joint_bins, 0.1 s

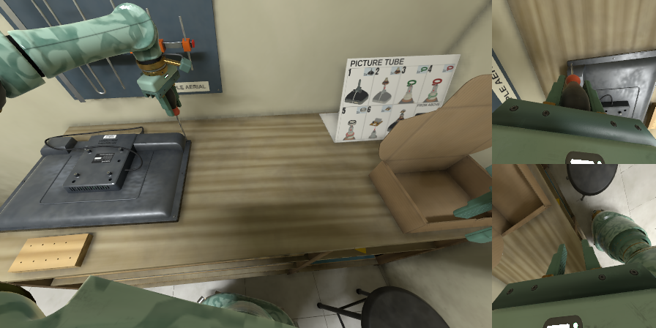R joints 102 81 -75 136 -122 124 102, 354 -328 968, -1 1 -100, -100 0 1, 30. L joints 108 47 -96 76 125 -101 -36, 611 333 918, 8 -3 -100, -99 11 -8, 35. Torso joints 235. Base. Head 11 53. Camera 184 14 1260, 59 12 -80, 20 -98 0

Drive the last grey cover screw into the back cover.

129 128 128 128 128 129 127 69 126 126 132 127 128 121 87 0 127 128 128 128 128 128
